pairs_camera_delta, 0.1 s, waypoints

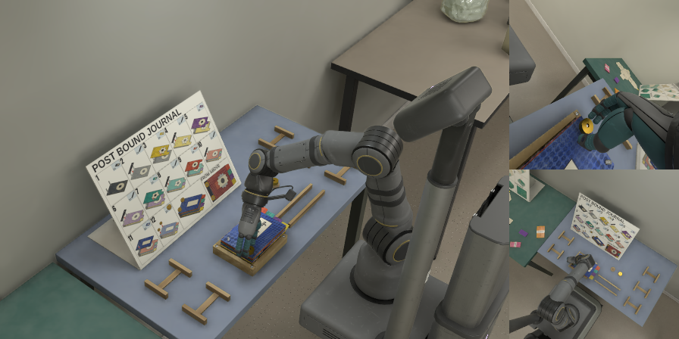R -15 193 1636, -4 76 65, -42 58 -70, 30, tips 13 18 104, 17 60 105, 3 60 105. Base. Camera 1264, 4 -76 -64

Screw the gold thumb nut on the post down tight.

position x=+1 y=+5 z=+1 rotation rx=+0.1 ry=-17.3 rz=-15.2 grip=+1 thumb thumb_x=+0 thumb_y=+0 thumb_z=+0 index index_x=+0 index_y=+0 index_z=+0 middle middle_x=+1 middle_y=+0 middle_z=+0 | base forward=+1 left=+0 turn_left=+0.0
